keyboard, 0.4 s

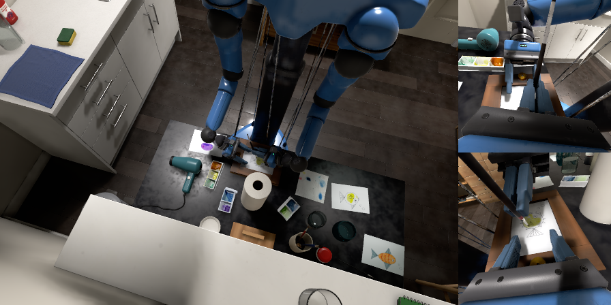R 107 1206 513, 83 49 -27, -31 0 -95, 60. L 145 1151 517, -77 44 46, 52 0 86, 8. Base. Camera 1244, 1 91 40, 100 -2 0

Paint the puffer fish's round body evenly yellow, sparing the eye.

L> a6 s17 x8
